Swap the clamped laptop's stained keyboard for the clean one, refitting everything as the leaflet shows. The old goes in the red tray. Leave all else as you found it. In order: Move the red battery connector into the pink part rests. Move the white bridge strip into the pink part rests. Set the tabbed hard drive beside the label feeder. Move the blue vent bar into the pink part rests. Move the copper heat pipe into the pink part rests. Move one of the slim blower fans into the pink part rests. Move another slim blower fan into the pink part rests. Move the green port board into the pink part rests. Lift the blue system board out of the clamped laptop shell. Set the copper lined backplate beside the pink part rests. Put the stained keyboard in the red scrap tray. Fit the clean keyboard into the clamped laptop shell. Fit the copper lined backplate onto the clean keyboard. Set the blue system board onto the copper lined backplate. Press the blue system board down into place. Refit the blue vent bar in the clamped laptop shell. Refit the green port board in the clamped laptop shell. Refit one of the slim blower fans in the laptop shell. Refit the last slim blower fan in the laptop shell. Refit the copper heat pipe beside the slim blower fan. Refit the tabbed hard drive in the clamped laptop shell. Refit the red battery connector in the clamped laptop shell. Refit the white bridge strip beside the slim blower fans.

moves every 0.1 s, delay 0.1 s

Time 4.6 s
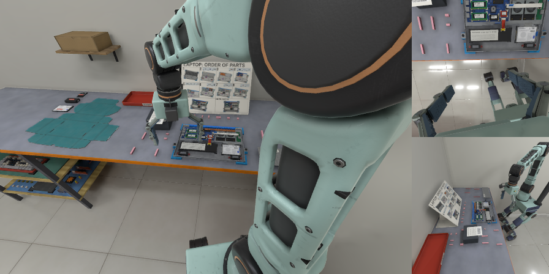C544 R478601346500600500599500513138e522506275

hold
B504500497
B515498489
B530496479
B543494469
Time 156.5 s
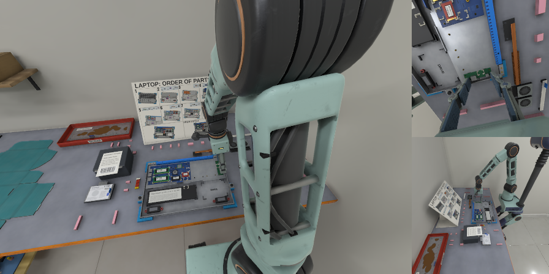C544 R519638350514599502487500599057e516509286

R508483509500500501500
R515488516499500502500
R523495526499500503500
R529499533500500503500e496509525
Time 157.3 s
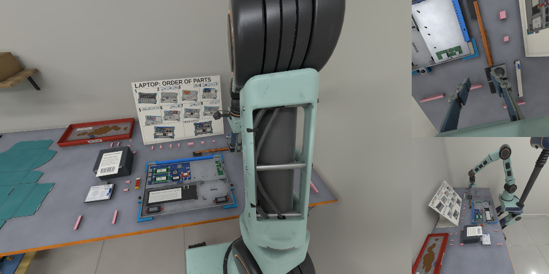C544 R538632371506600501487500599057e519513297

R531502534500500504500
R526503529500500503500
R516508519
R509513510501500501500
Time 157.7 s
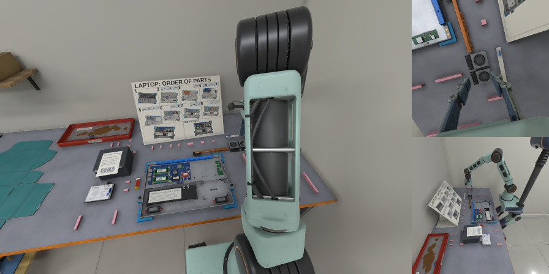C544 R551633385501600499487501599057e525521313

R503514504
R501512501
R500508500
R500505500
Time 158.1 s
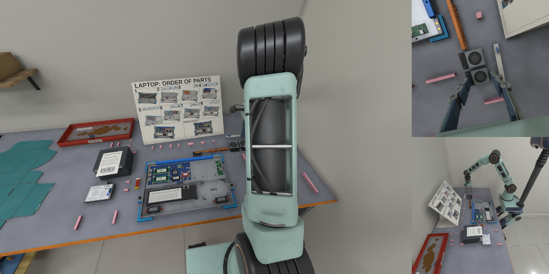C544 R552638386500600500487500599057e526523315

hold
hold
hold
R500502500
R500504500
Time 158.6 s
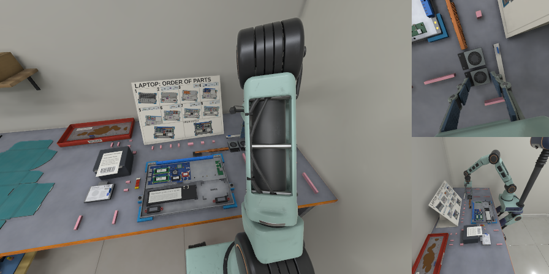C544 R552639386500600500487500599057e526523316

R501507500
R501508500
R500506500
R500503500
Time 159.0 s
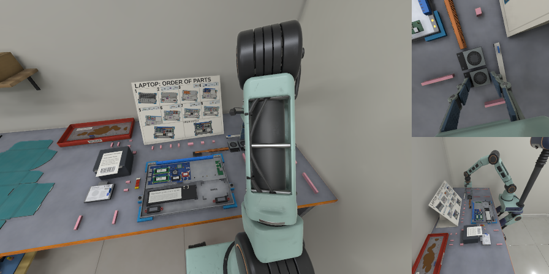C544 R552642386500600500487500599057e526525317

hold
R500501500
R499500500500500500480
hold
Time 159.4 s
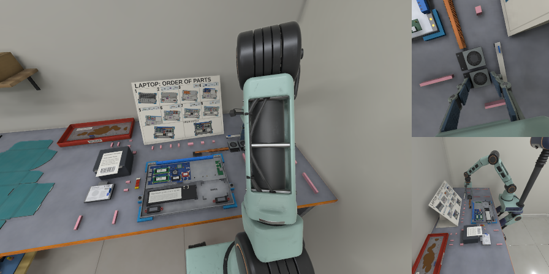C544 R552643386500600500487500599057e526525317

hold
hold
hold
hold
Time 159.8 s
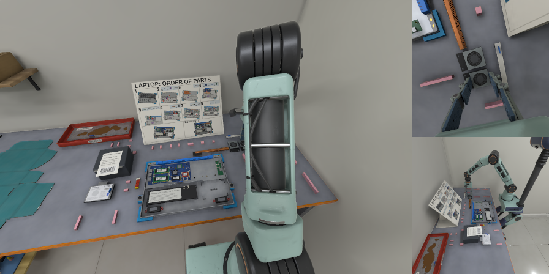C544 R552642386500600500487500599048e526525317

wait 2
R500498500
R500494500
R500487500
R500480500e496495493
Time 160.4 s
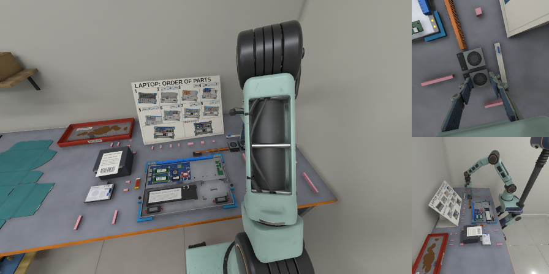C544 R552640386500600500487500599048e526524316

R497478497
R492481494
R484487486
R475494478
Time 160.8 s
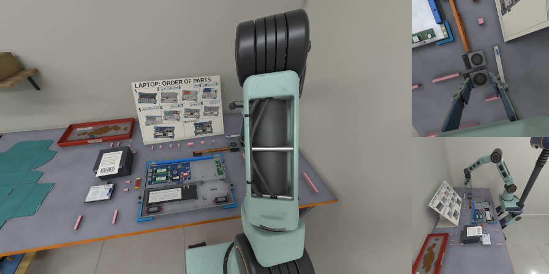C544 R550632384500600501487499599048e525521312

R468498472
R464500469
R462500468
R461500467
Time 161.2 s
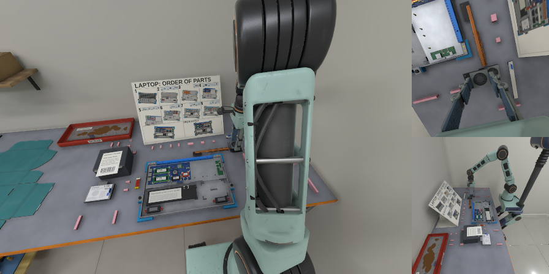C544 R533631370500600501487499599048e521513298

R461500467
R462500467
R462500468
R465501470
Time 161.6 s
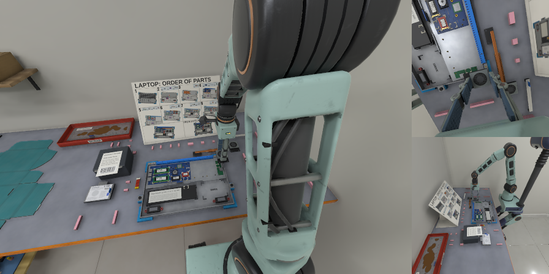C544 R518631358500600501487499599048e520509288

R473505476499500500500
R480509483
R489512492
R496512496
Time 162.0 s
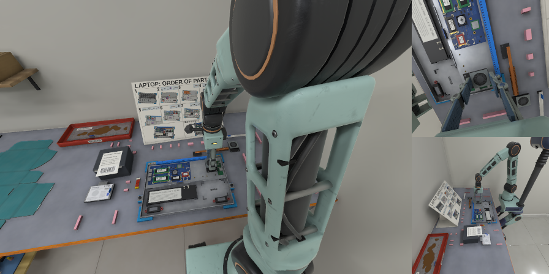C544 R507634349501600500487500599048e519508282

R499508499
R500504500
hold
hold
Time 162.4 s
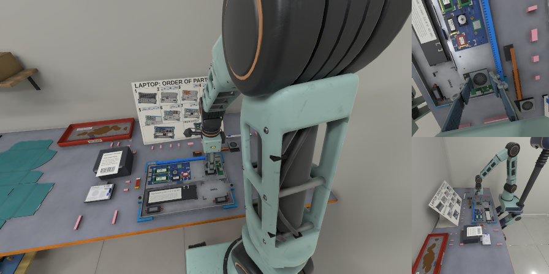C544 R507637348500600500487500599048e518508284

R500500500
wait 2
R500501500500499500500
R500503500
R500506500
R500508500
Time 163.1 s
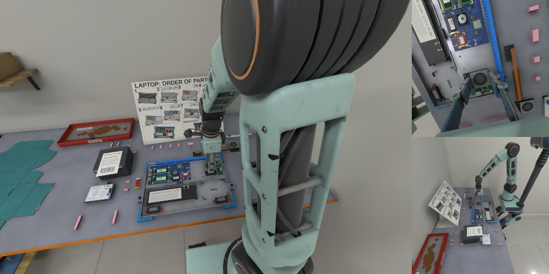C544 R507639349500600500486500599048e517509285

R500509500
R500509500
R501511500
R501514500
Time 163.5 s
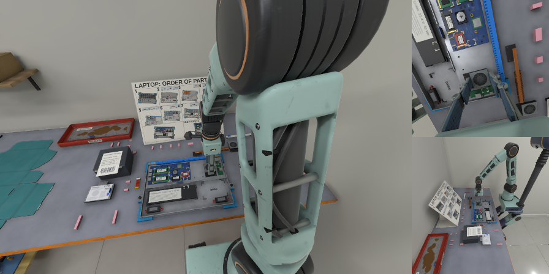C544 R507641349500600501486499599048e516509288

R500516500
R500516500
R500516500
hold
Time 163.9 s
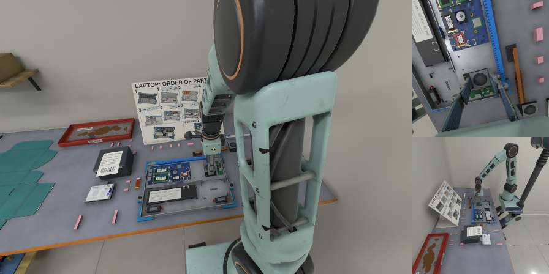C544 R507641349500600500486500599048e516510288

hold
R500514500
R500512500
R500508500
R500504500
R500502500
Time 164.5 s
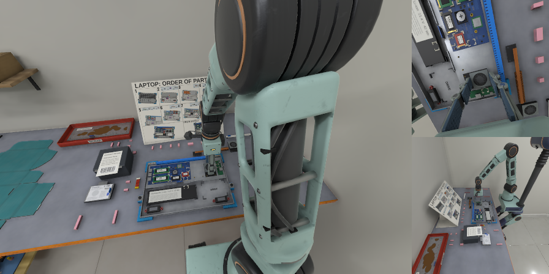C544 R507641349500600500486500599048e516510287

R500501500501500500510
hold
hold
hold
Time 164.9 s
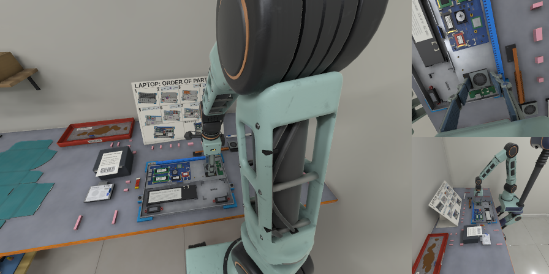C544 R507641349500600500486500599058e517509287

hold
hold
R500498500
R500495500
R501487501
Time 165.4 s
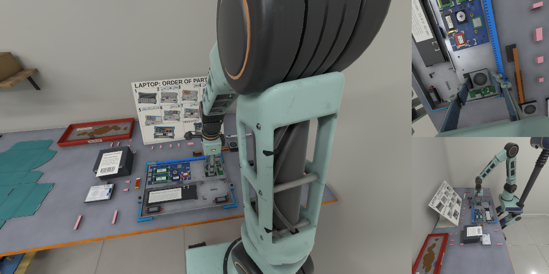C544 R507640348500600500486500599058e517509286

R502481502
R506481507
R511487514
R520493524e495504512
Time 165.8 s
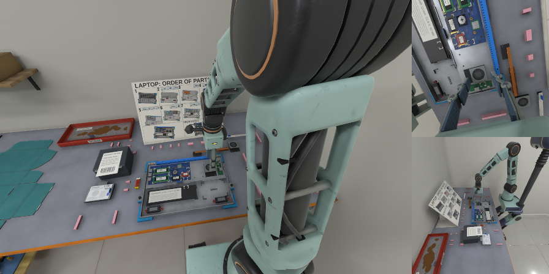C544 R509633351500600501486499599058e519508283

R527498532
R531500537
R534501539
R534501539
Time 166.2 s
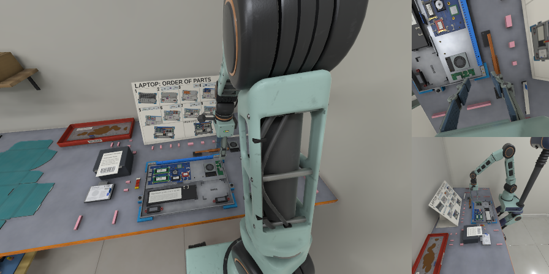C544 R521632364500600500486500599058e518511291

R533501538
R530501534
R525503529500501500500
R516508520
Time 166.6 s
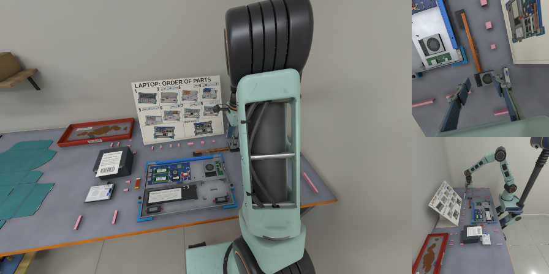C544 R535632380500600500486500599058e519517305

R509513511
R503514504
R501513501
R500509500
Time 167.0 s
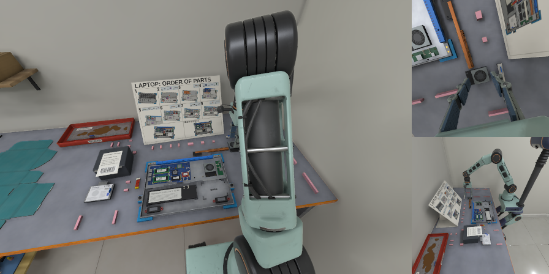C544 R538637384500600499487501599058e521521312

R500504500
hold
hold
R499501500
R500503500
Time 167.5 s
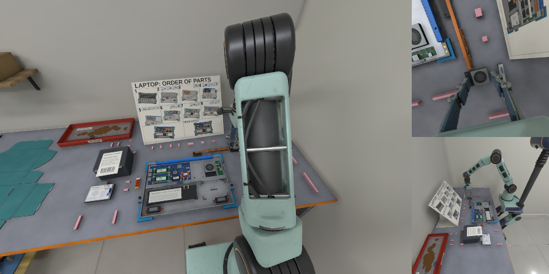C544 R538639384500600500487500599058e520522313

R500505500
R500507500501500500500
R500507500
R500506500
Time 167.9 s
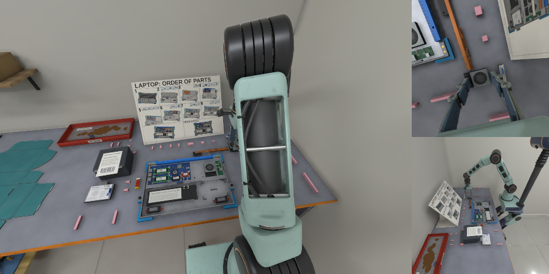C544 R538641384500600501487499599058e520522313

R500504500
R499502500
hold
R500500500500500500479
hold
